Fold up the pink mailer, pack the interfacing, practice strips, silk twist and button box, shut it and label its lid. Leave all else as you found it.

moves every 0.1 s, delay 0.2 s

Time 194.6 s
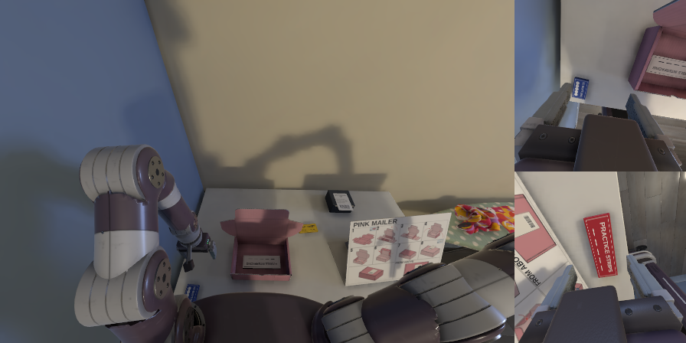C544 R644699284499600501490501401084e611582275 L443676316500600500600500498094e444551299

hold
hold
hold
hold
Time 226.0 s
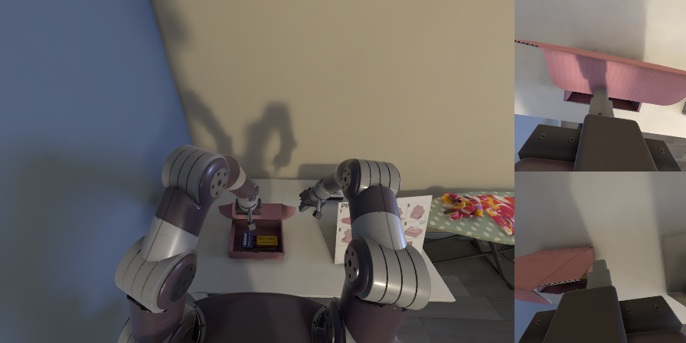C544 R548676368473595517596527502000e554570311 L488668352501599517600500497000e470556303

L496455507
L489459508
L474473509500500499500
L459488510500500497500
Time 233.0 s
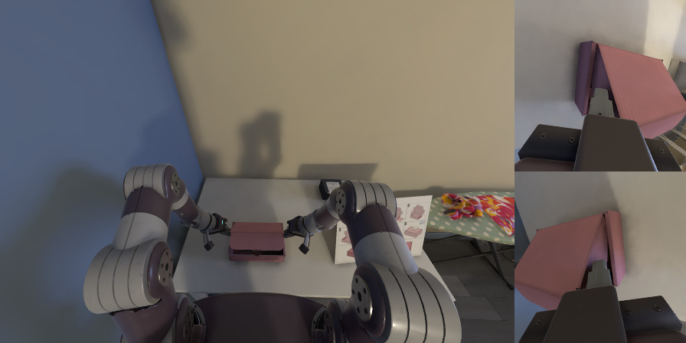C544 R527688343454586520588547500000e550575302 L466688345547587517588453496000e442572312

R500516494 L500517495
R502511496500500499500 L499511497
R509505498500499498500 L491504498500502502500
R516500501500497496500 L483498499500504504500
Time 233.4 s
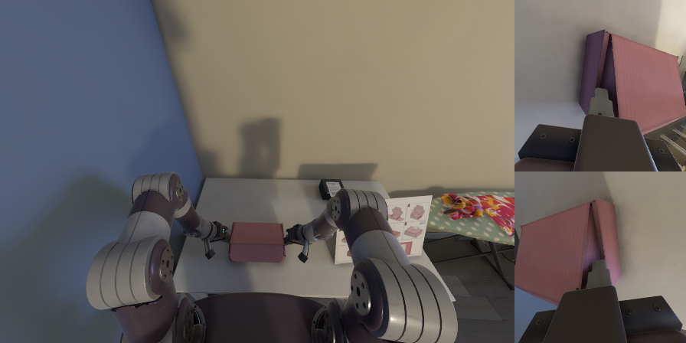C544 R527698339454587520588547500000e550583303 L466698341547587517588453496000e441580314

R516493516500497494500 L482488497501509506500
R511490531499498493500 L485478494503516507500
R504493536499500490500 L489467491504523508500
R498498531498500487500 L493461489504528509500
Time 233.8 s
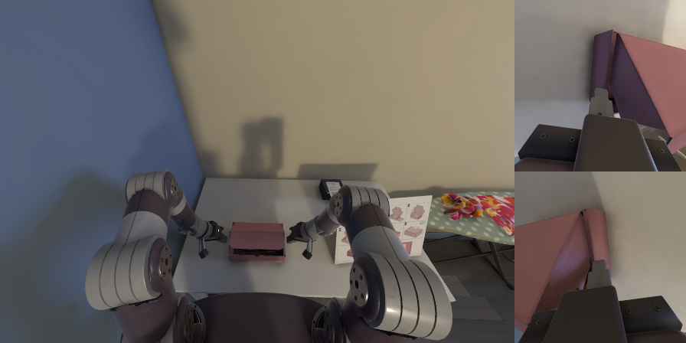C544 R533697344459589518591541503000e552582305 L460696340543589514590459486000e439579314

R494502522491500487500 L499459488504531510500
R493505513484501488500 L505459488504532510540
R497505506488501491500 L517465490503532510540
R500502503 L528472492503532510540
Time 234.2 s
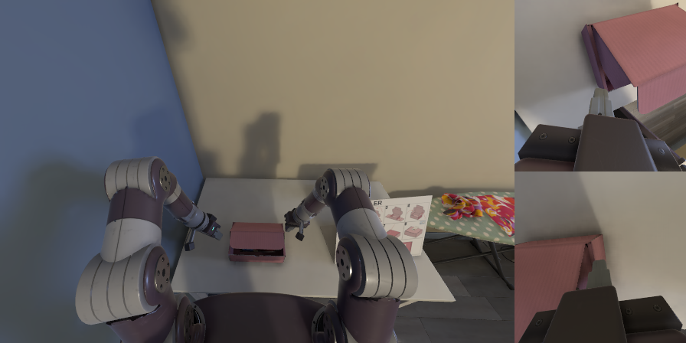C544 R532697355475596508597525500000e547580317 L458680336535594505581472449000e441564307

L537482494504531510535
L542491496504531510500
R500498499500500500500 L543497498504531510500
R500499500 L542499500504531509500
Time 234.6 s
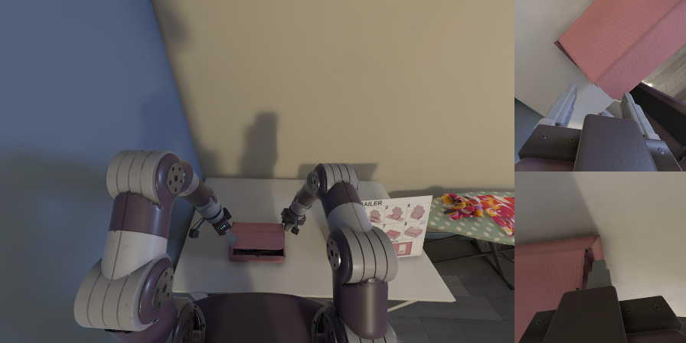C544 R532698356481598501598519498000e543581322 L469670334521598497553487416074e452554300

L539499500505531509500
L535499499505529508500
L529499499503521506500
L522499499501511503500
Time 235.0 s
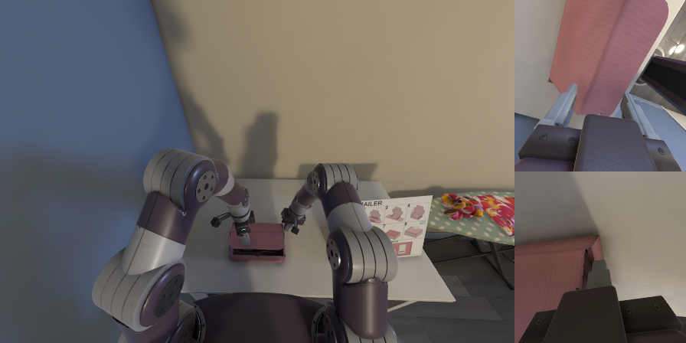C544 R532698356481598501598519498000e543581322 L486670334505600498512497401074e466554299

L513499499501504501500
hold
L500500499500500499500
hold
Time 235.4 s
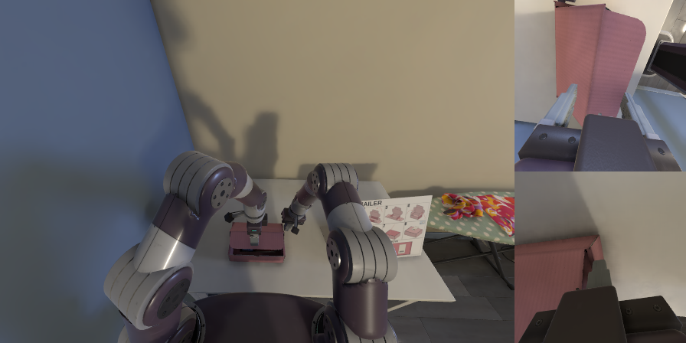C544 R531698356481598501598519498000e542581322 L494670334499600500497500400074e473556298

hold
R497502492500501500500 L502499500502500500500
R494505486 L505499501504500500500
R495507489 L506500500505500500500
